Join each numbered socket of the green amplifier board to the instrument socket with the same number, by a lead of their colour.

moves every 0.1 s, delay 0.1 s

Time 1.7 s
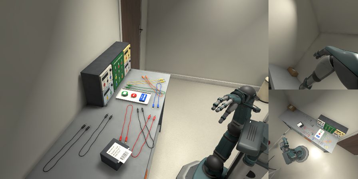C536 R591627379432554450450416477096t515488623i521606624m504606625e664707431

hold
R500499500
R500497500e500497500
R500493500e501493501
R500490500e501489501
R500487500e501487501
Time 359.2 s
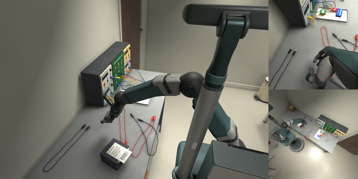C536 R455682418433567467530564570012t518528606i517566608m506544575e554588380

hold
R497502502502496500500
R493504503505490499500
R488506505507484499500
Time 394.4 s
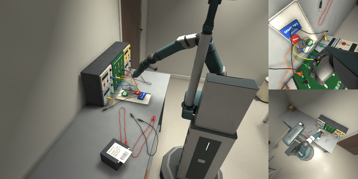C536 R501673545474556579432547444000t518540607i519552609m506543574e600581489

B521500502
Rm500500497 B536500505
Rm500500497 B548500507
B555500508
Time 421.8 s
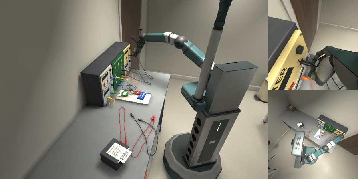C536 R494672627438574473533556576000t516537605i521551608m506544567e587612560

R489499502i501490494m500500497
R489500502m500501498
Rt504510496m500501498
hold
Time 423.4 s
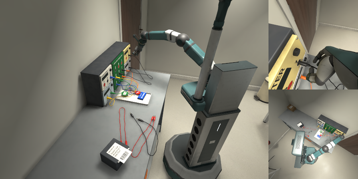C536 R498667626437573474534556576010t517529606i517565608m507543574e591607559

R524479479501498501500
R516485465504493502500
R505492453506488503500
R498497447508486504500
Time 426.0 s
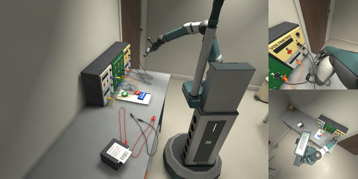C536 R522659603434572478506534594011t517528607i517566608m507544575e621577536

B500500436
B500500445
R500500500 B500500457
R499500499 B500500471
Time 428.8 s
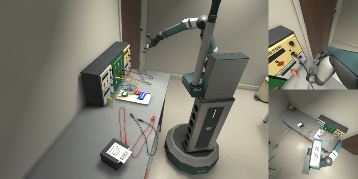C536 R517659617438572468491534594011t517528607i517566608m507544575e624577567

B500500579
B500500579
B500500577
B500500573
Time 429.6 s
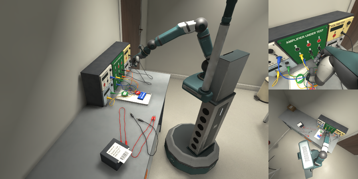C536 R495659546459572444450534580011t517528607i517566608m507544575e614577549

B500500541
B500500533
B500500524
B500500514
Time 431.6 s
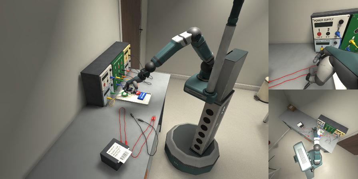C536 R491675476481572433414521546011t517528607i517566608m507544575e598587528

R496519443500489506500
R496519444500490506500
R496519444500490506500
R496519443500490506500
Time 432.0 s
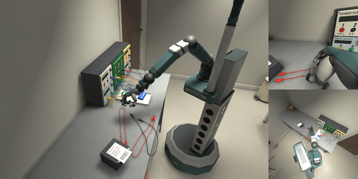C536 R489684451487572432406512531011t517528607i517566608m507544575e591597517

R496519444500491505500
R496519444500491505500
R496519446500491506500
R496522453499493505500
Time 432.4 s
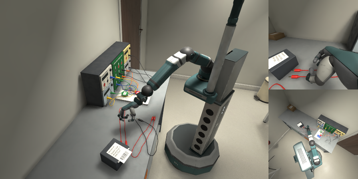C536 R487692427491572431402505518011t517528607i517566608m507544575e585612505

R497524463499495504500
R498523479499497503500
R500519493
R500510500
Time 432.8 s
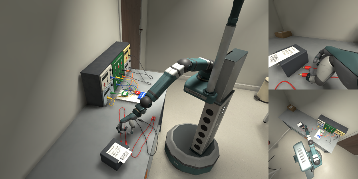C536 R486703413492571430401500511011t517528607i517566608m507544575e582628497

hold
hold
hold
R500508499
R500516498
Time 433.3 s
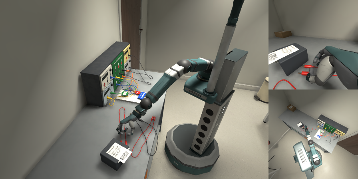C536 R486704413492571430401500511011t517528607i517566608m507544575e582629497

R500520497
R500520497
R501516496500499500500
R501511494
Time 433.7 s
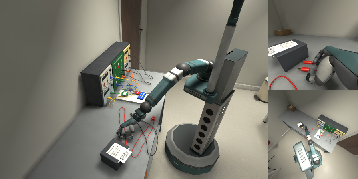C536 R486712412492570429401500511011t517528607i517566608m507544575e581636495

R501507493500499500500
R501506492500499500500t500505500i500495500
R501506494
hold
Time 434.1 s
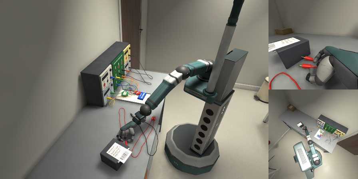C536 R486715409493571429400500509010t517529607i518565607m506544575e580641494

R502505497i500495501
R503505497t500501500
Rt500501500i500495500
Rt500503500i501494500
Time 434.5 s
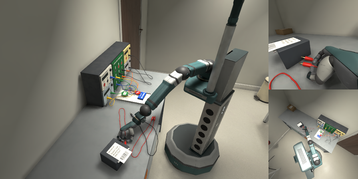C536 R486715409493570429400499509003t517533607i518560608m506543574e580641494

hold
Rt500503499i501494499
Rt500499499i500498498
Rt501503497i501494496m500500498
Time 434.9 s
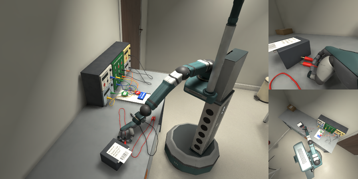C536 R486715409493570429400499509000t517535607i518557609m506543574e580641494

Rt501508496i502491495m500500497
R503505498t501510495i502489494
R503502502m500500497
R502498507500501499500m500500497
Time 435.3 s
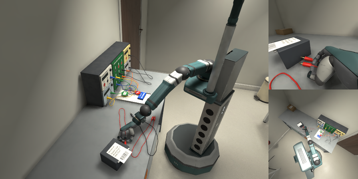C536 R486715409493570429400499509000t517534607i519556608m506544572e580641494

R501489508t501511494m500500497
R501479505m500500497
R501471502
R501469500t502508496i502492496m500500497
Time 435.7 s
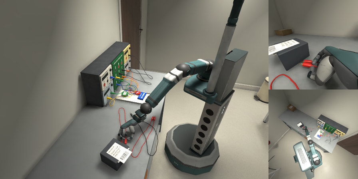C536 R486711411493570429401500510000t517534607i519556608m506544569e581635495

R500474500t501505497i501494497m500500497
R500483500m500500497
R500491500m500500497
Rm500501498
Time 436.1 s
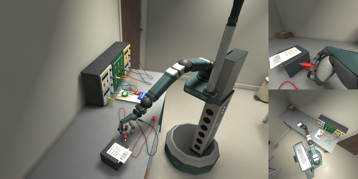C536 R486700411493571429401500510001t517534607i519556609m506544565e583628497

hold
hold
R502493506500500500500
R504485512500501500500
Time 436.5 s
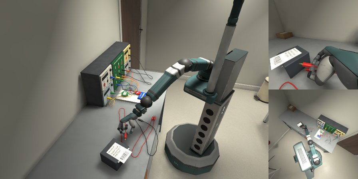C536 R486699412493571430401500510001t517534607i518556609m506545563e583627497

R506474520500502500500
R507467526500502500500
R509461531500503500500
R510458534500503500500t501507497i502493496
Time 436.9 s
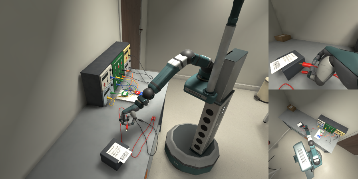C536 R489687421490570430401500513001t517534607i518556609m506545563e586614502

R510459539501504499500t501508496i502492495
R509463542501504499500t501509496i502491495
R508468546501505500500t501510495i501490494
R507472549500506500500t501511495i501489493
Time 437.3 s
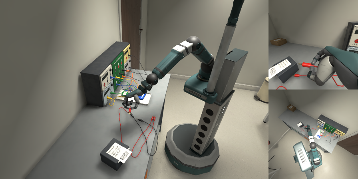C536 R493670439486571430402500519001t518534607i520556609m506545563e594597512

R506477552500507499500
R504482554501507499500
R503486556501508500500
R503489557500508500500
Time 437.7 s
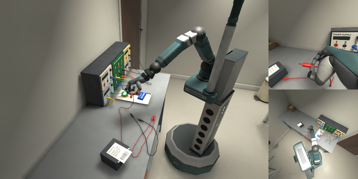C536 R495661462479571432404500530001t517534607i519556609m506545563e603585524

R503490557500509500500
R503491557500509499500
R502492557499510498500
R501493558498512497500
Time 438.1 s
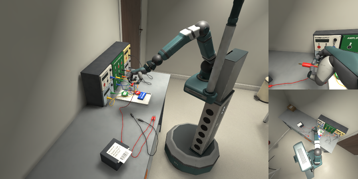C536 R497656486470570435409500543001t517534607i519556609m506545563e611578533

R499495559494515494500
R498498559491519491500
R497502558487522489500
R495504555485524488500
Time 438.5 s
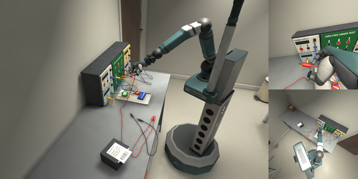C536 R497655511461567436423515563001t517534607i519556609m506545563e617575540

R494506551483525488500
R494507546483526488500
R494508542483526488500
R494508540483526489500
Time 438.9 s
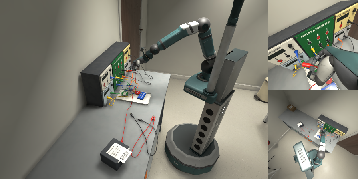C536 R494657531448558438457545578001t517534607i519556609m506545563e616575544

R494509538484526489500
R495509536484527489500
R494508535485527490500
R493508533487525491500
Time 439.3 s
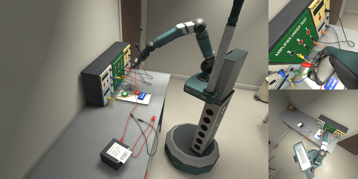C536 R491661547433553448498568573001t517534607i519556609m506545563e611577547

R490509529490521493500
R486509525493516494500
R481510518496509496500
R478510513499505499500
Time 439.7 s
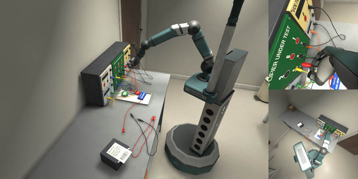C536 R486665559426554461524576560001t517534607i519556609m506545563e603582550

R479509509500502500500
R484506506
R491503503
R497501501
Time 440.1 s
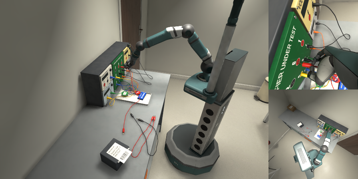C536 R477668562425555463527577559001t517534607i519556609m506545563e594588552

hold
hold
hold
R499500501499503500500
R499500501497505500500
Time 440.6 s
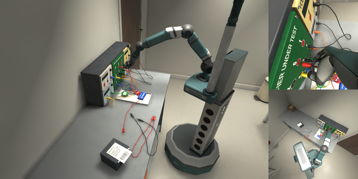C536 R477668562425554463526577559001t517534607i519556609m506545563e594588552

R498500501497506500500
R497500501497506500500
hold
R497500501
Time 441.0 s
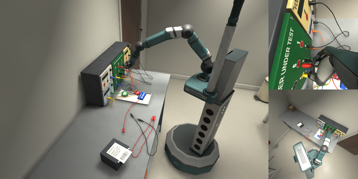C536 R477668563422553467531579553001t516534607i519556609m506545563e593589552

hold
hold
R501500499
R504500498
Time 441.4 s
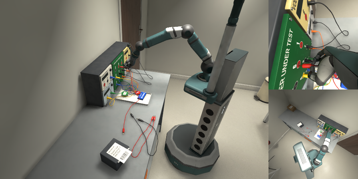C536 R477668563422553467531579552001t516535607i519556609m506545563e593589552

R507500498t503509495i502490493m500501499
R508499498
R506499499i500490493
Ri497490493
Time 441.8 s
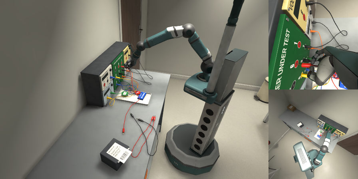C536 R479668562422553467531579552002t518534607i524555609m506545562e595587552

R500500500
hold
Rt502511495i495489493
Rt503511494i494490492
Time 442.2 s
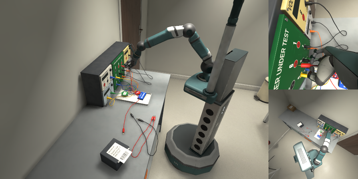C536 R480668562422553467531579552001t517534607i527554608m506546562e596587552

Rt504512494i495489492
Ri498489493
Rt504512493
Ri501491495
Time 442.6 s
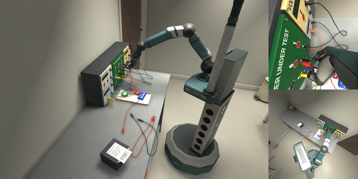C536 R480668562422553467531579552002t518533608i520555608m506546562e596587552

hold
Rt499511494
Rt498508496i500494497
hold
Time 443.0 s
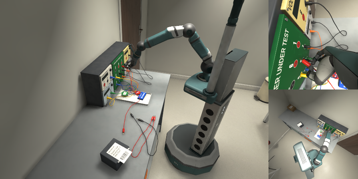C536 R480668562422553467531579552000t520538605i521550606m506546562e596587552

Rt499503499i500497499
Rt499505498i500496498
Rt500506497i501495497
Rt500507497i501493497
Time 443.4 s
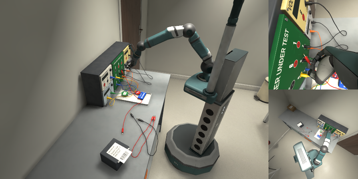C536 R480668562422553467531579552000t518539605i520550606m506546562e596587552

Rt501508496i501492496
Rt500505498i500496498m500500498
Rt500501500i500500501
Ri499500500m500499502
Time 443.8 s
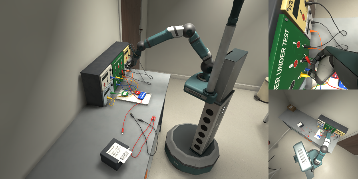C536 R480668562422553467531579552000t518539606i520550607m506546562e596587552

Rm500499504
Rt500501499i500499499m500499505
Rm500499504
hold
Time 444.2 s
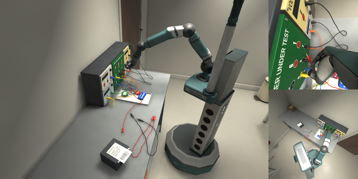C536 R480668562422553467531579552000t518539606i519551607m506544564e596587552

Rm500500502
hold
R504500499m500500501
R512500497500499500500
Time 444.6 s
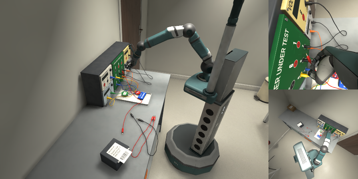C536 R480668562422553467531579552000t518539606i520551607m506544567e596587552

R511499497
R505500498
hold
hold
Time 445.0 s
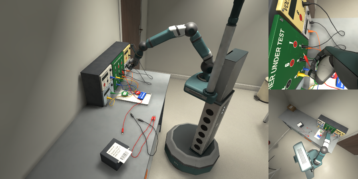C536 R483668561422553466531579553000t518539606i520551607m506544568e598585551

Rt500502499
R501499500501499500500
R502499500503495501500t500499500i500503500m500500502
R504498499505491503500t500493501i499510500m500501503
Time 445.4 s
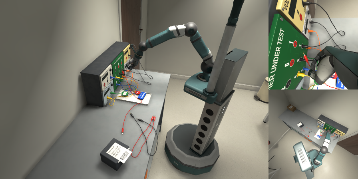C536 R483668561422553466530579553000t518539606i520551607m506544568e598585551

R507496499509485504500t500490502i498514501m500501504
R510494498512480505500t500490502m500501503
R511493497516476506500i499507500m500499504
R511493497518474507500t500498499
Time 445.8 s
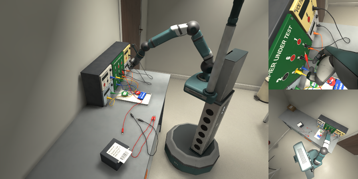C536 R486666560428554457513572568008t518530607i518563608m506544571e603582551

R511493497519474507500
R512492496520475507500
R511492496521475506500
R509493496521476506500
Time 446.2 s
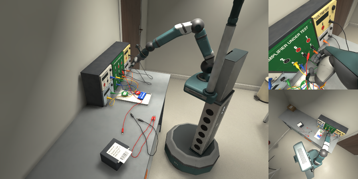C536 R492663558441561447476549584011t518528607i518566608m506543574e610578551

R507494496522477506500
R506495497523477506500
R505496497524478505500
R502497498524479506500
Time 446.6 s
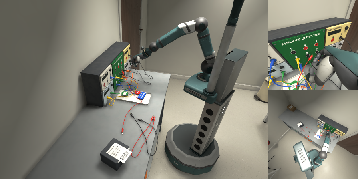C536 R496661557454574451443517580011t518528606i518566608m506543574e615576550

R500498499525480506500
R499500499526480505500
R497501500526481505500
R495502501526482506500
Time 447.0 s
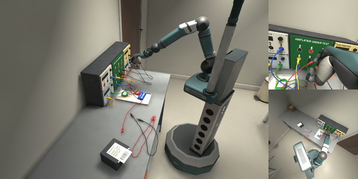C536 R496661557460586469420484559011t518528606i518566608m506543574e616575550

R493503502527483506500
R492504502528483506500
R490506503529484505500
R489507504529485505500
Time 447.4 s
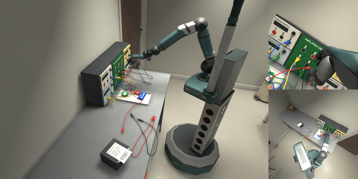C536 R493662559457590495412460524011t518528606i518566608m506543574e614576550

R489507505529487506500
R489508505529487506500
R488509505530488506500
R487510505529490506500
